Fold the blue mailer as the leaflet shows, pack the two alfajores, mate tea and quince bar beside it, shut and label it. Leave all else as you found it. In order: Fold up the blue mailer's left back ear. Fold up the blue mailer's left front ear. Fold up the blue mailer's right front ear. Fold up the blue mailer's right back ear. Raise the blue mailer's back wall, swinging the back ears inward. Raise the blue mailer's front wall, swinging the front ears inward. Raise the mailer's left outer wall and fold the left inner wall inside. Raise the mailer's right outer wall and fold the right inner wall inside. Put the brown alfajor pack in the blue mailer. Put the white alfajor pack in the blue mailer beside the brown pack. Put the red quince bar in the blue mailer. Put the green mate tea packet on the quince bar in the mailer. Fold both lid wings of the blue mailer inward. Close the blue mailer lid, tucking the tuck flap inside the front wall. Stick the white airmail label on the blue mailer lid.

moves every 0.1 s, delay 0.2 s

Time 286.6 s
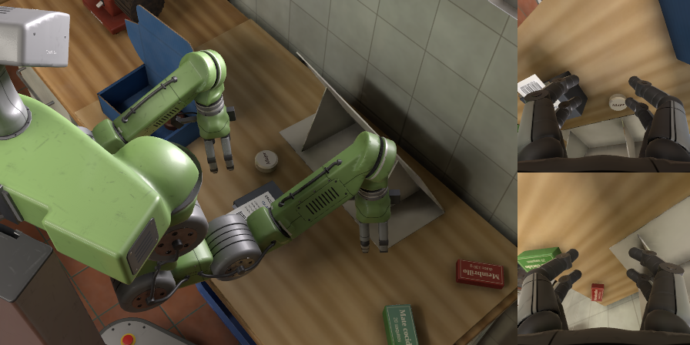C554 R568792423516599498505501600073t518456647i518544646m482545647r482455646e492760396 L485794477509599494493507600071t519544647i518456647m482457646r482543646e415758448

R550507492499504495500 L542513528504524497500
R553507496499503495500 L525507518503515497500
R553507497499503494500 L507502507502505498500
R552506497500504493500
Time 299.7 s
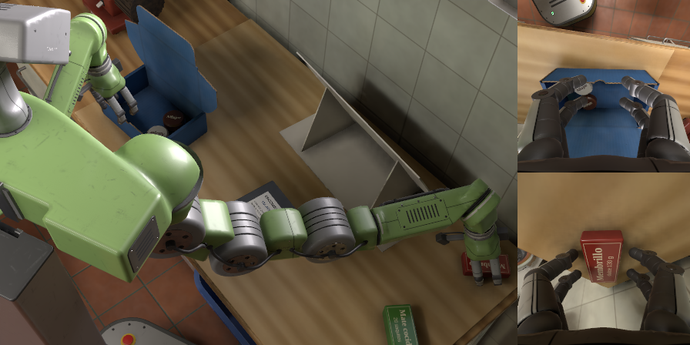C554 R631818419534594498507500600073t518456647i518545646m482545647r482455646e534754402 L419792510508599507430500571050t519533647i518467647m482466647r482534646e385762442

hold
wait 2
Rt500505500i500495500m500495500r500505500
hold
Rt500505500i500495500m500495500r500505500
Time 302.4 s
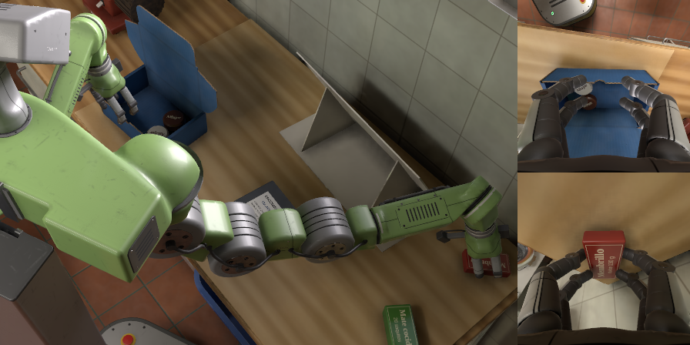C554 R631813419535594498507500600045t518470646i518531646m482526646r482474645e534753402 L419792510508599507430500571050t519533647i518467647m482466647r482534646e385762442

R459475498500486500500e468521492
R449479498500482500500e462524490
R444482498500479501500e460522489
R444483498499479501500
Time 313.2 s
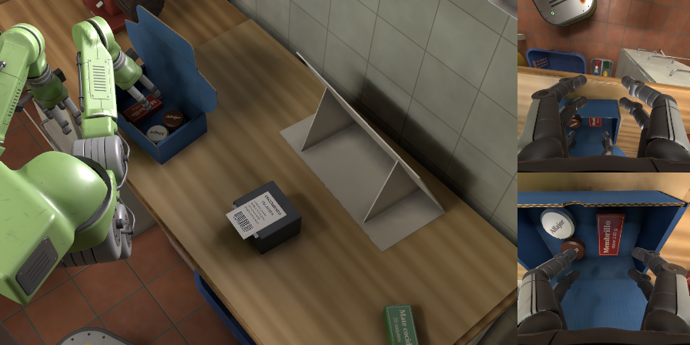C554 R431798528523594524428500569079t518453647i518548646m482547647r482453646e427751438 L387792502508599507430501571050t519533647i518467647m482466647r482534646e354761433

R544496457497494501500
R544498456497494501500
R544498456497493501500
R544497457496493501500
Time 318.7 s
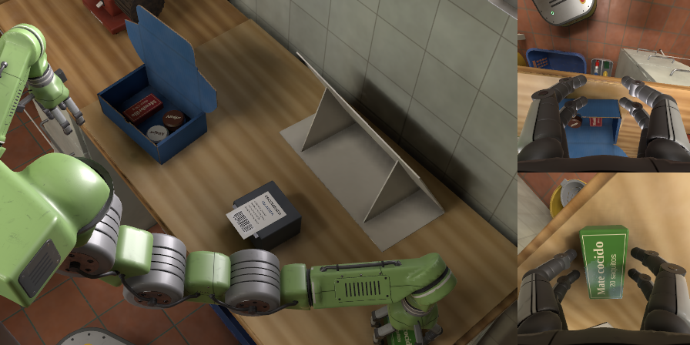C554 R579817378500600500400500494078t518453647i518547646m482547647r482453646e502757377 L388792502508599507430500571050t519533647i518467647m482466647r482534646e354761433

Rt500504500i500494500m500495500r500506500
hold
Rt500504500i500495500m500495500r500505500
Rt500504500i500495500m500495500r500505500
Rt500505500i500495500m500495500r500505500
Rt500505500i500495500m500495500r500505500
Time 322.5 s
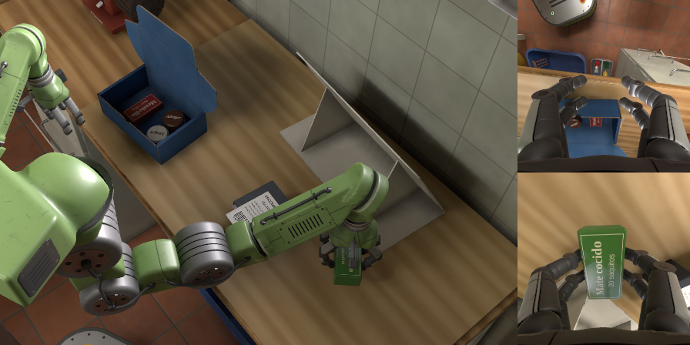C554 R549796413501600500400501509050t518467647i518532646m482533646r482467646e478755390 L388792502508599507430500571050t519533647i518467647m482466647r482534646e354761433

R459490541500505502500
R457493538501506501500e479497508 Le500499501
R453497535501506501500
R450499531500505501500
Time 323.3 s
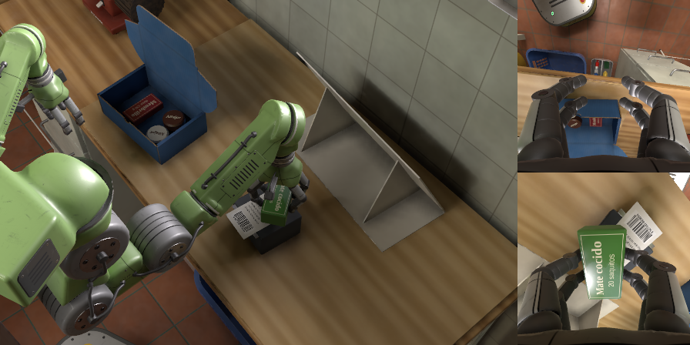C554 R513790445500600500403500525050t518467647i518532646m482533646r482467646e458752396 L388792502508599507430500571050t519533647i518467647m482466647r482534646e354761433

R449502529500505501500
R449502529500505501500
R449501529500506501500
R449501529500506501500
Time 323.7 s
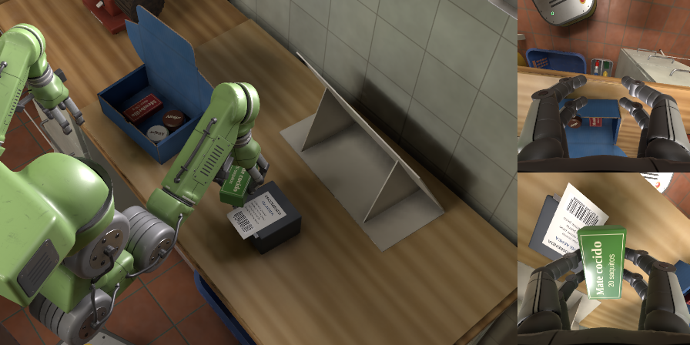C554 R491791458500600500405500532050t518467647i518532646m482533646r482467646e451754398 L388792502508599507430500571050t519533647i518467647m482466647r482534646e354761433

R449501529501505501500
R452501527501505501500
R470501516
R489500505
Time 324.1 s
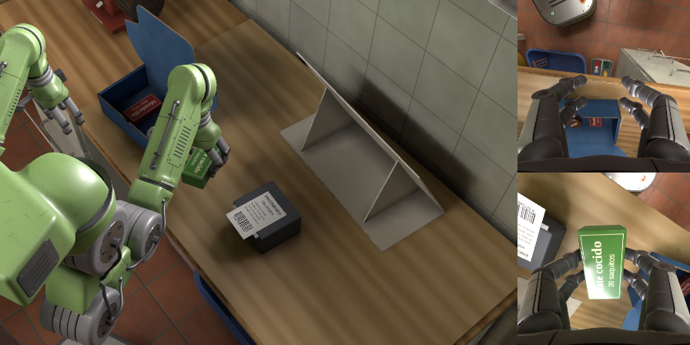C554 R470792471500600500408500540050t518467647i518532646m482533646r482467646e446754402 L388792502508599507430500571050t519533647i518467647m482466647r482534646e354761433

hold
hold
hold
R500499499
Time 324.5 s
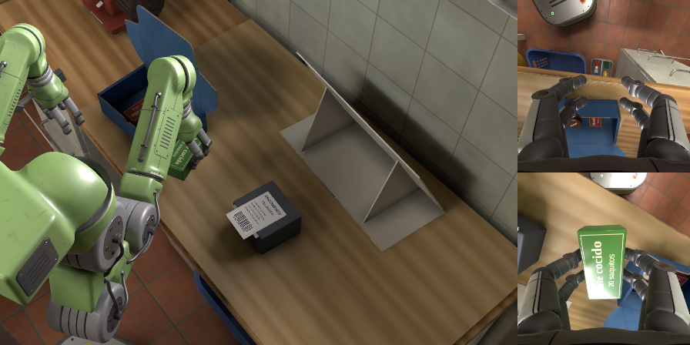C554 R462792475500600500409500542050t518467647i518532646m482533646r482467646e444753404 L388792502508599507430500571050t519533647i518467647m482466647r482534646e354761433

R501499499
hold
hold
hold
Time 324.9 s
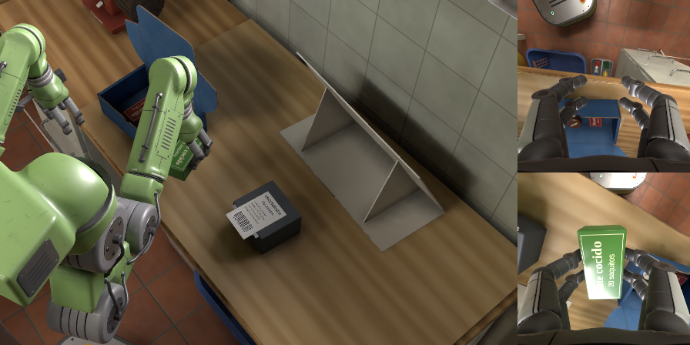C554 R462792475499600500409499542050t518467647i518532646m482533646r482467646e444753404 L388792502508599507430500571050t519533647i518467647m482466647r482534646e354761433

B500503498
R500500499 B503511490
B506523479
B509535469
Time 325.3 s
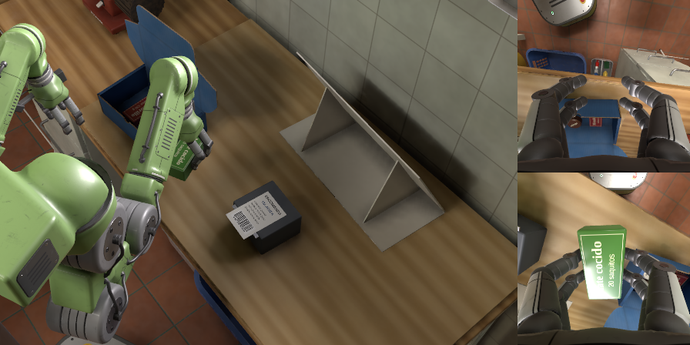C554 R463792475499600500410499543050t518467647i518532646m482533646r482467646e444753404 L388792502508599507430500571050t519533647i518467647m482466647r482534646e354761433

B512545461
B515553454
B516556450
B516557449
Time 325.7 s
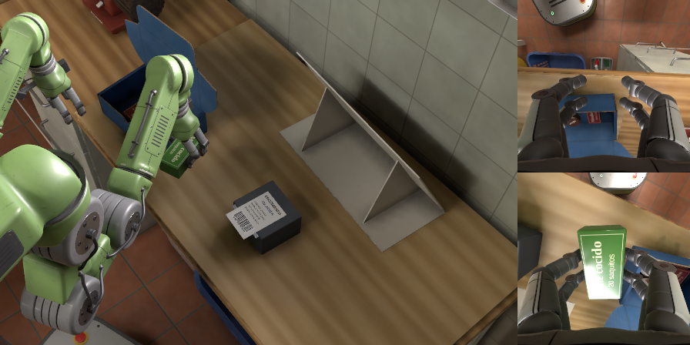C554 R459792478499600500414499551050t518467647i518532646m482533646r482467646e435753408 L388792512508599507437500578050t519533647i518467647m482466647r482534646e348761445

B516555450
B514551453
B512544460
B509535469
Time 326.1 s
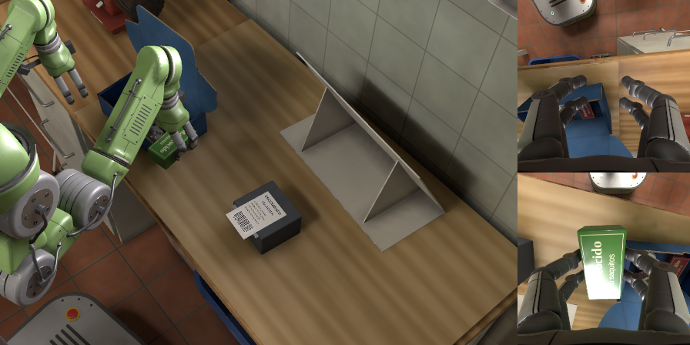C554 R454792484499600500424500565050t518467647i518532646m482533646r482467646e418753420 L389792530510599505451501587050t519533647i518467647m482466647r482534646e338761472

B506525478
R501499496 B503512489
hold
hold
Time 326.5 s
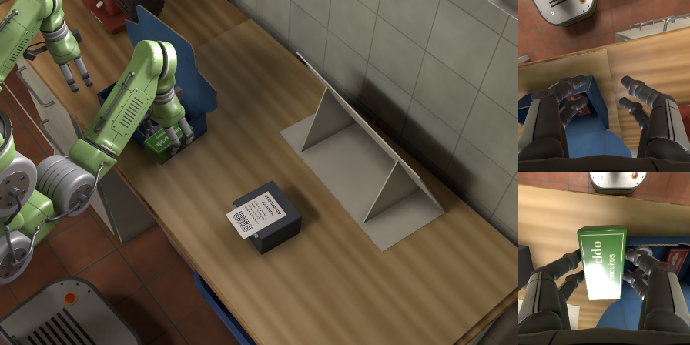C554 R452792487500600500429500570050t518467647i518532646m482533646r482467646e412753424 L390793537510599504457501590050t519533647i518467647m482466647r482534646e336761482

hold
hold
hold
hold
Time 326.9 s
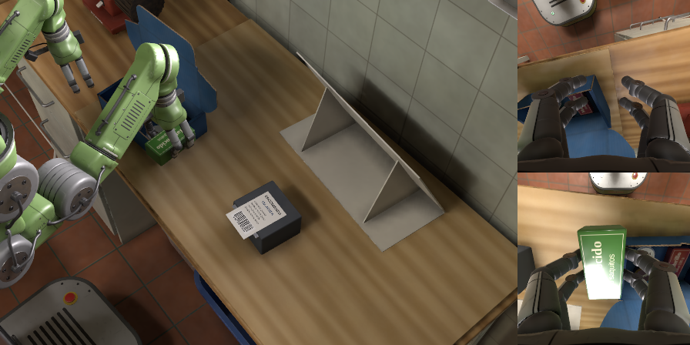C554 R453792485499600501429499570050t518467647i518532646m482533646r482467646e412753425 L392792535510599504457500590050t519533647i518467647m482466647r482534646e336761482

Rm500488498r500514497
hold
hold
R489499518e502501514 L502496519
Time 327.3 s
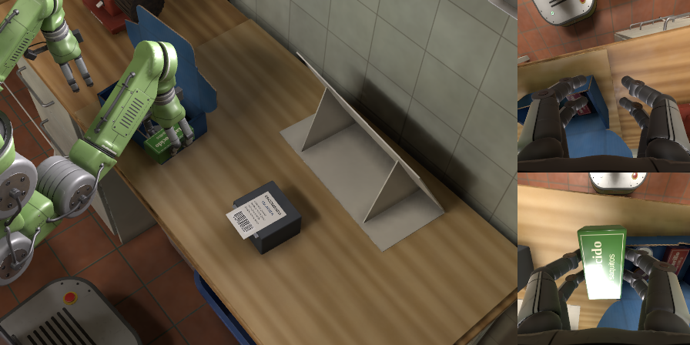C554 R452792486499600500429499570050t518467647i518532646m482533646r482467646e411753425 L391792537510599504457501590050t519533647i518467647m482466647r482534646e336761483

R478500539e503501527 L505494542e510497515
R473500550 L506493552
R473500551 L507492550499502499500
R472499550 L510488538499511495500
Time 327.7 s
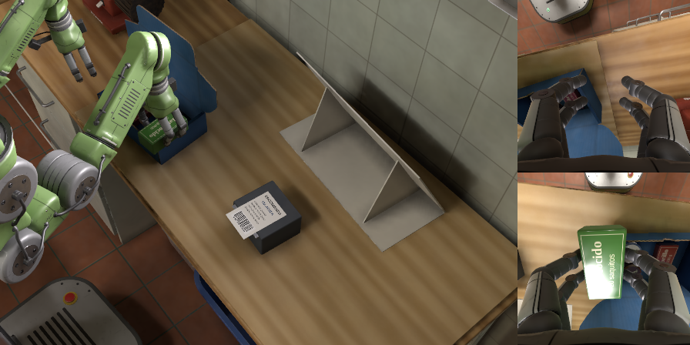C554 R447792496499600500429500570050t518467647i518532646m482533646r482467646e412753430 L392791547510599505457500590050t519533647i518467647m482466647r482534646e340759488

R472498547 L514484524500521491500
R473498545 L516480514500527488500
R474500543 L518479510499529487500
R479508536 L519480510498529487500
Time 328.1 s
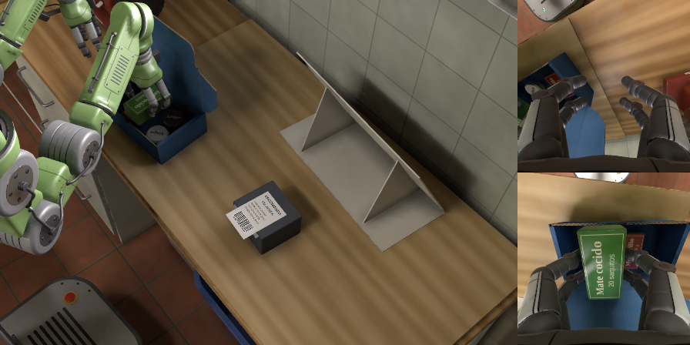C554 R434793520499600499429500570050t518467647i518532646m482533646r482467646e411748449 L399785563521598497483506598050t519533647i518467647m482466647r482534646e347753504

R486517525501500499500 L519482511497529487500e508479527
R494528513 L519482511498529487500e508476528
R499533503 L519482510498530486500e509474529
R500527497 L519482508498530486500
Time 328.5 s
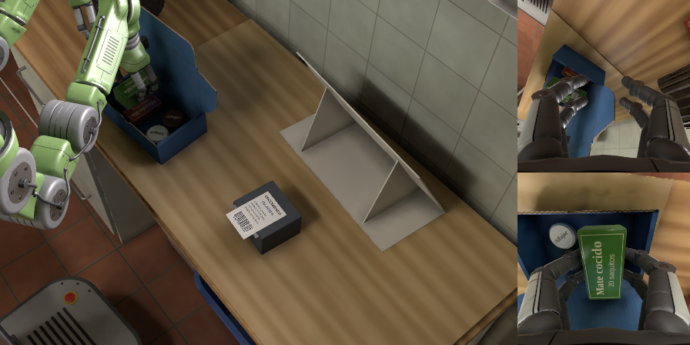C554 R428797532500600499429501570050t518467647i518532646m482533646r482467646e410747458 L407778567533593483523510597050t519533647i518467647m482466647r482534646e350747512

R500515497 L517481507499527488500
R500511497 L510488504499517492500
R500509498 L503495501
R500506498
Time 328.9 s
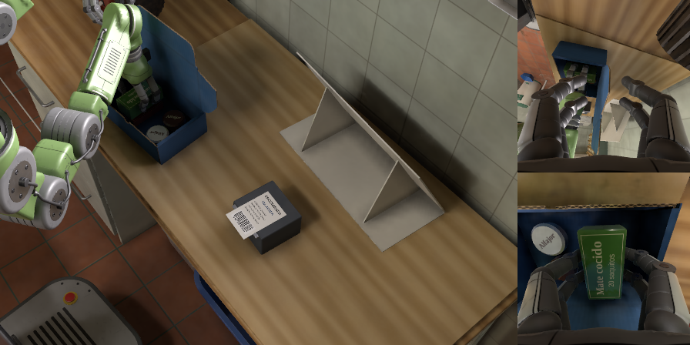C554 R428808532500600500429500570050t518467647i518532646m482533646r482467646e409753458 L415770571538586465561505579050t519533647i518467647m482466647r482534646e355736525

L499499498501499500500
hold
hold
hold
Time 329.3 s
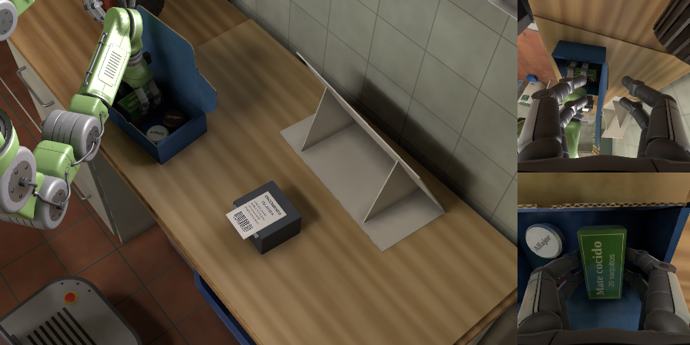C554 R428810532500600500429500570050t518467647i518532646m482533646r482467646e409754457 L415770571539585464562504578050t519533647i518467647m482466647r482534646e355735526

hold
L500499498
L500499497
hold
hold
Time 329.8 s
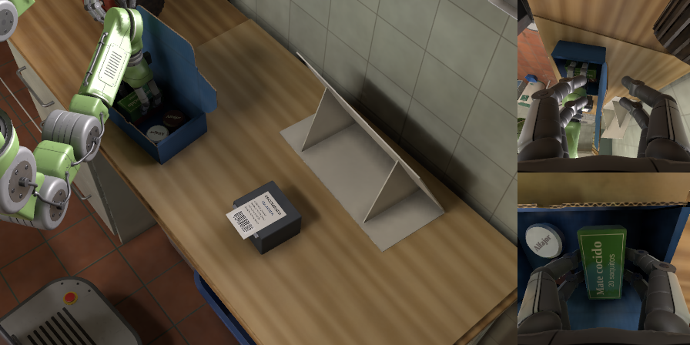C554 R428810532500600500429500570050t518467647i518532646m482533646r482467646e409754457 L415770571539585464562504578050t519533647i518467647m482466647r482534646e355735526

hold
Rt500505499i500493499m500494499r500507499
Rt500501500i500499500m500499500r500501500
Rt500499500i500501500m500501500r500499500
Rt500498500i500501500m500501500r500498500
Rt500498500i500502500m500502500r500498500
Rt500497500i500502500m500503500r500498500
Rt500496500i500504500m500504500r500496500
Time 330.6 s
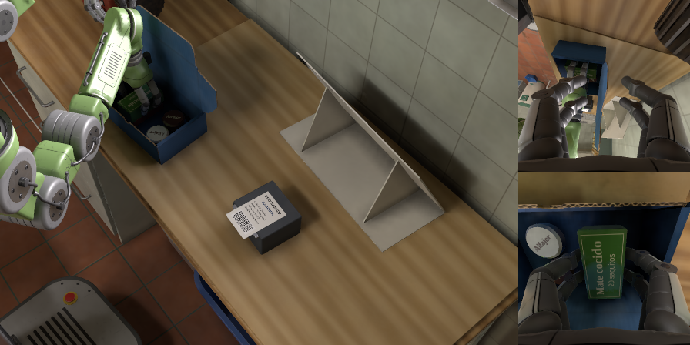C554 R428810532500600500429500570054t518465647i518535646m482535647r482465647e409754457 L415770571539585464562504578050t519533647i518467647m482466647r482534646e355735526

Rt500497500
hold
hold
R500489498
R500470498
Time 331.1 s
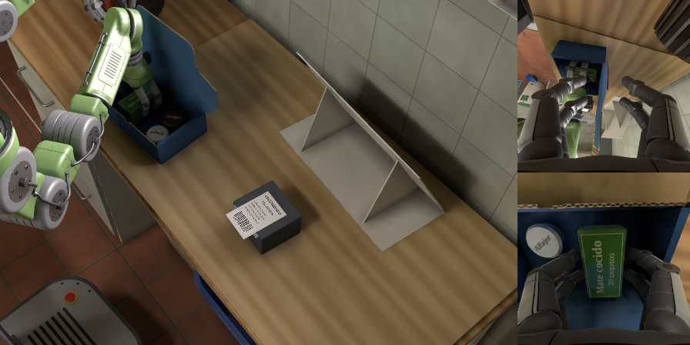C554 R428810532500600500429500570062t518461647i518538646m482539647r482461646e409754457 L415770571539585464562504578050t519533647i518467647m482466647r482534646e355735526

R506461493
R517465483
R529474473e512496488
R539481465e516499483 Le501502502
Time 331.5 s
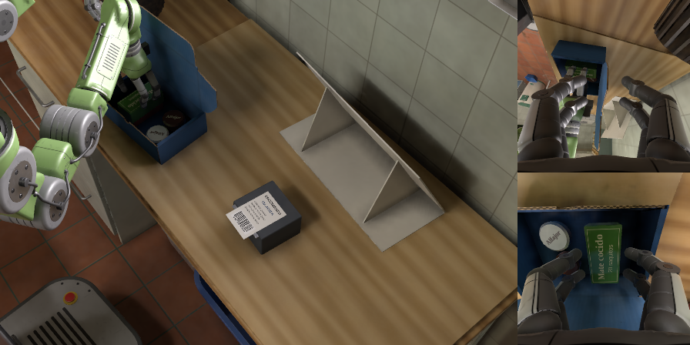C554 R429800532500600500429500570062t518461647i518538646m482539647r482461646e410750457 L415770571539585464562504578050t519533647i518467647m482466647r482534646e355735526

R545485461
R546485460
R542487463500497502500
R536489467502490506500
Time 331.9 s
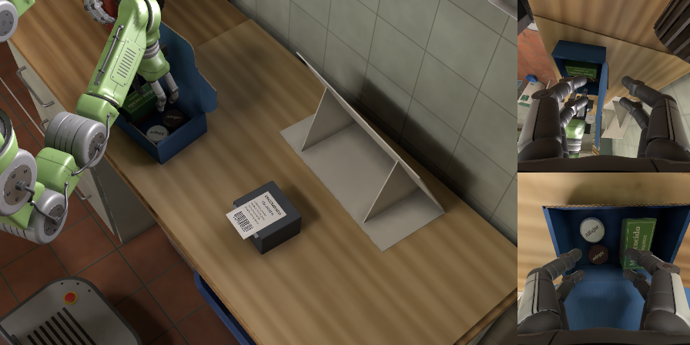C554 R444791519500600501429500570062t518461647i518538646m482539647r482461646e415748449 L415770571539585464562504578050t519533647i518467647m482466647r482534646e355736526

R530491473504484509500
R525492478506479512500
R522493481508477513500
R522493480511477512500
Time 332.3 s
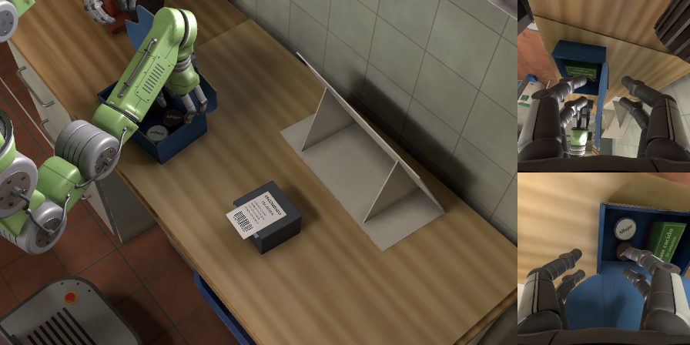C554 R460786504489599505418489557062t518461647i518538646m482539647r482461646e425745440 L415770571539585464562504578050t519533647i518467647m482466647r482534646e355736526

R522494480513478511500
R521494480516478511500
R520494481518479509500
R521493480520481507500
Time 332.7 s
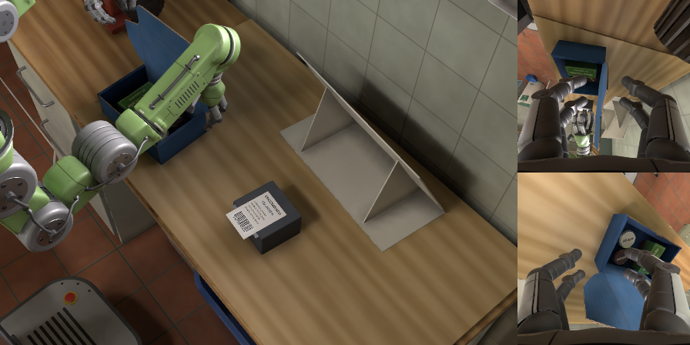C554 R470783497469594514409466522062t518461647i518538646m482539647r482461646e435741436 L415770571539585464562504578050t519533647i518467647m482466647r482534646e355736526

R520494481521482505500
R518495483523483503500e518500486 Le501501502
R514496491524485501500
R511497501525486499500
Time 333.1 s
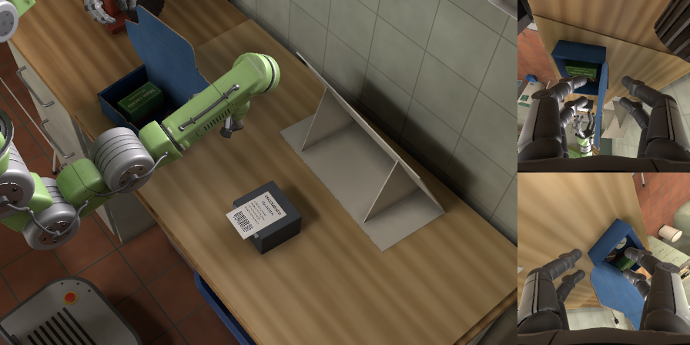C554 R477781490455585528411456488062t518461647i518538646m482539647r482461646e441741431 L415770571539585464562504578050t519533647i518467647m482466647r482534646e355736526

R507499512525487497500
R505500520526489495500e509520500
R504500523527491494500e506520500 Le500495500
R504500523527491494500
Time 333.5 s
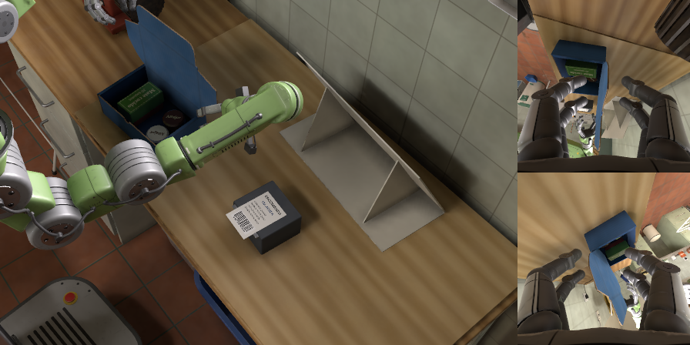C554 R482779491447571546417467455062t518461647i518538646m482539647r482461646e447745428 L415770570539585465562504578050t519533647i518467647m482466647r482534646e355736526

R502499517521493495500
R500499508511497497500
hold
hold
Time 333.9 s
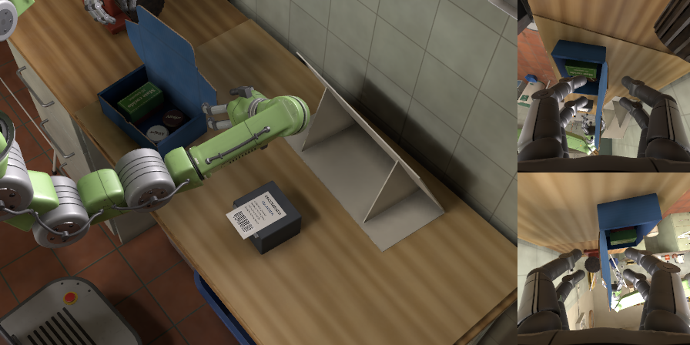C554 R484779501444556562423493437062t518461647i518538646m482539647r482461646e450752428 L415770571539585464562504578050t519533647i518467647m482466647r482534646e355734526

hold
R499500499
R498501501t500503500i500497500m500497500r500503500 L500501499t500497500i500503500m500503500r500498500
R493507509502495498500t500505500i500495500m500495500r500505500 L503509496501503499500t500495500i500505500m500505500r500495500
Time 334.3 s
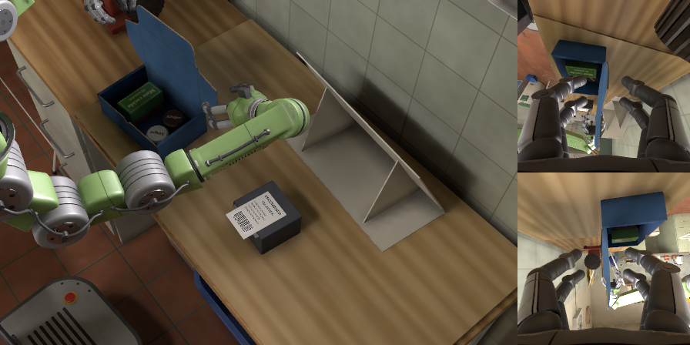C554 R484779501445554563423496436062t518461647i518538646m482539647r482461646e450753428 L415770571539585464562504578050t519533647i518467647m482466647r482534646e355735526

R487513517503491496500t500505500 L507518493502506498500t500495500i500505500
R486513517502493497500t500505500i500495500m500495500r500505500 L509523493502508498500t500495500i500505500m500505500r500495500
R488510513t500505500i500495500m500495500r500505500 L509522493502507497500t500495500i500505500m500505500r500495500
R489509510t500505500i500495500m500495500r500505500 L507519492502504498500t500495500i500505500m500505500
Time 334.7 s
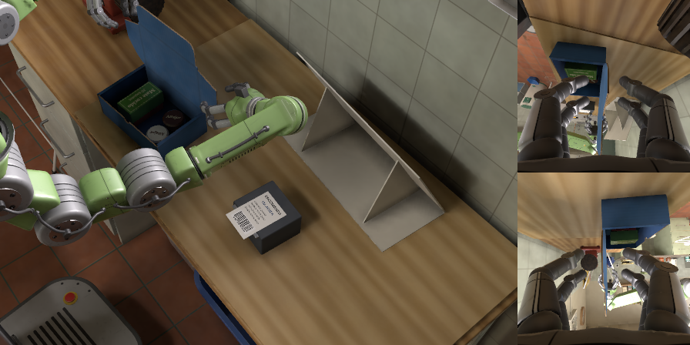C554 R482782505442555561427499431054t518465647i518535647m482535647r482465647e450754431 L417774569538585464566502575042t519529647i518471647m482470647r482530646e356738526

R489508508t500505500i500495500m500495500r500505500 L506516491t500495500i500505500m500505500r500496500
R493504504t500505500i500495500m500495500r500505500 L505513492t500495500i500505500m500505500r500496500
Rt500505500i500495500m500495500r500505500 L505512493t500495500i500505500m500505500r500496500
R499500499t500505500i500495500m500495500r500505500 L504508495t500495500i500505500m500505500r500496500
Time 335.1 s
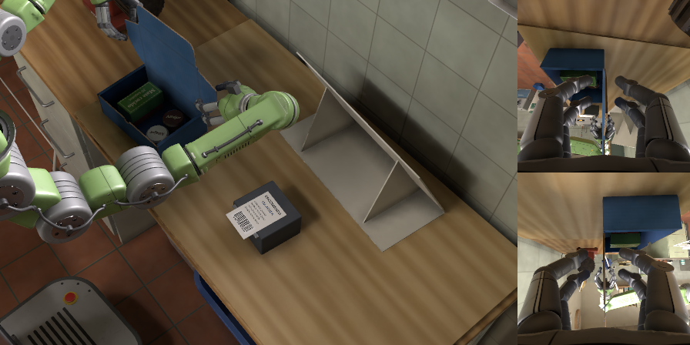C554 R477787511441555559429500430043t518471647i518530647m482530647r482470647e448757433 L420783567538585463571499571030t519523647i518476647m482476647r482526646e357745524

Rt500505500i500495500m500495500r500505500 Lt500495500i500505500m500505500r500496500
Rt500505500i500495500m500495500r500505500 Lt500495500i500505500m500505500r500496500
Rt500505500i500495500m500495500r500505500 Lt500495500i500505500m500505500r500496500
Rt500505500i500495500m500495500r500505500 Lt500495500i500505500m500505500r500496500
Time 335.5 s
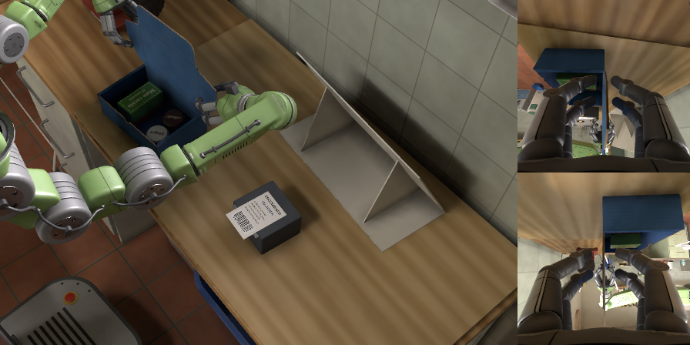C554 R477787511441555560429500430031t518477647i518524647m482524647r482476647e447757433 L422787565538585463571499571018t519516647i518482647m482481647r482521646e358748523

Rt500505500i500495500m500495500r500505500 Lt500495500i500505500m500505500r500496500
Rt500505500i500495500m500495500r500505500 Lt500495500i500505500m500505500r500496500
Rt500505500i500495500m500495500r500505500 Lt500495500i500505500m500505500r500496500
Rt500505500i500495500m500495500r500505500 Lt499500500i500505500m500505500r500496500
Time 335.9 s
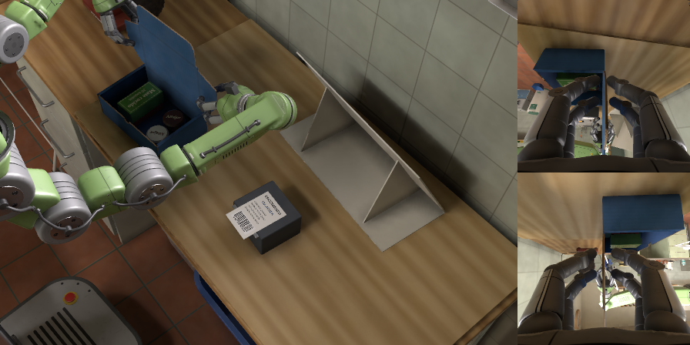C554 R477787511441555560429500430019t518484647i518518647m482518647r482482647e447757433 L422787565538585463571499571007t519510647i518488647m482487647r482516646e358748523

Rt500505500i500495500m500495500r500505500 Lt500501500i500506500m500505500r500496500
Rt500505500i500495500m500495500r500505500 Li500501499m500505500r500496500
Rt500505500i500495500m500494500r500505500 Lr500496500
Rt500505500i500495500m500494500r500505500 Lm500500499r500495500
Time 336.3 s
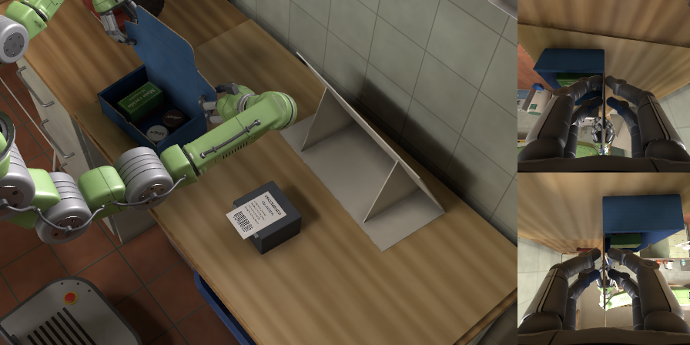C554 R477787511441555560429500430005t518491647i518512647m482512647r482488647e447757433 L422787565538585463571499571001t518510647i518493647m482493647r482511646e358748523

Rt500500499i500495500m500494500r500505500 Lt500492496i500511496m500511495r500491496
Rt500507497i500491496m500491496r500508497 Lt500479489i500529484m500528483r500474485
Rt500520489i500473484m500474484r500525485 Lt500470481i500541470m500542468r500461471
Rt500531480i500461470m500461469r500539470 Lt500468478i500543465m500543464r500458467
